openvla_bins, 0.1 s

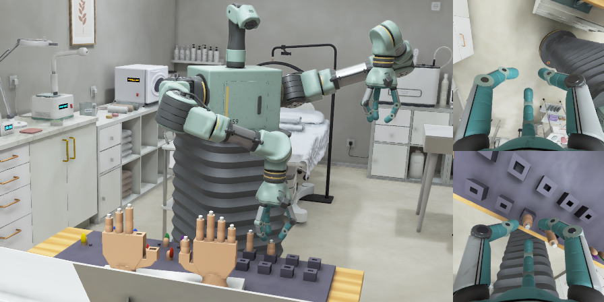R 122 225 1593, -4 98 22, -96 -10 26, 39, tips 0 -27 146, 24 14 147, -24 14 146. L 454 -102 1759, -4 98 22, -89 7 -46, 39, tips 0 27 147, 24 -14 147, -24 -14 147. Base. Camera 653, 4 -98 -22

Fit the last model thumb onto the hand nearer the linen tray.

129 134 129 128 128 128 60 128 131 128 125 126 128 131 126 127 128 128 128 128 128 128 71 128 128 128 128 128 128 128 128 128 128 128 128
